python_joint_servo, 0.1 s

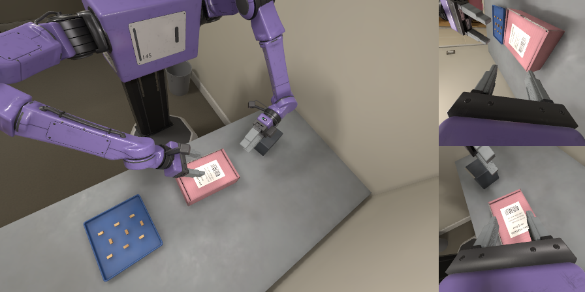R joints 122 53 42 112 -31 -23 134, 530 -112 167, 32 70 -64, 91 -41 1, 60. L joints 128 -10 -10 92 -114 83 97, 571 76 166, 17 -85 -49, 8 51 -86, 60. Torso joints 708. Base. Camera 720 -294 777, -29 41 -87, 60 78 16
right.servo_j([2.129, 0.918, 0.727, 1.954, -0.550, -0.394, 2.335])
right.gripper.move(0.060)
left.servo_j([2.227, -0.176, -0.171, 1.611, -1.994, 1.456, 1.688])
left.gripper.move(0.060)
torso.move(0.708)
base.move(0.000, 0.000, 0.000)

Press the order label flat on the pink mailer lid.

right.servo_j([2.219, 0.928, 0.710, 1.984, -0.543, -0.441, 2.403])
left.servo_j([2.228, -0.177, -0.171, 1.610, -1.994, 1.455, 1.690])
